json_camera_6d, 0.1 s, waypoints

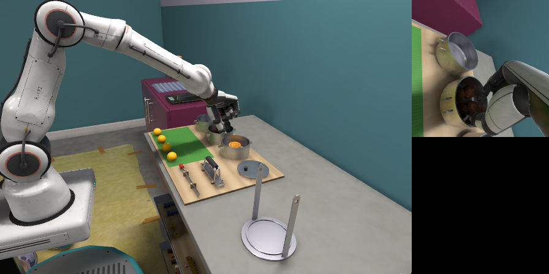R 86 -29 1057, 33 87 35, 35 -46 82, 14, tips 21 42 177, 22 92 178, 10 62 95, -14 58 85, -31 57 77. Base. Camera 508, 0 -89 -45
{"arm": {"position": [0.086, -0.029, 1.057], "rotation": [-0.875, 0.150, 0.460, 0.350, -0.461, 0.816], "gripper": 0.014, "thumb": [0.021, 0.042, 0.177], "index": [0.022, 0.092, 0.178], "middle": [0.010, 0.062, 0.095], "ring": [-0.014, 0.058, 0.085], "little": [-0.031, 0.057, 0.077]}, "base": [0.000, 0.000, 0.000]}

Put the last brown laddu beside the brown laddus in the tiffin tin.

{"arm": {"position": [0.086, -0.029, 1.057], "rotation": [-0.876, 0.151, 0.457, 0.350, -0.454, 0.819], "gripper": 0.016, "thumb": [0.021, 0.040, 0.177], "index": [0.022, 0.092, 0.178], "middle": [0.010, 0.062, 0.095], "ring": [-0.015, 0.058, 0.085], "little": [-0.030, 0.058, 0.075]}, "base": [0.000, 0.000, 0.000]}
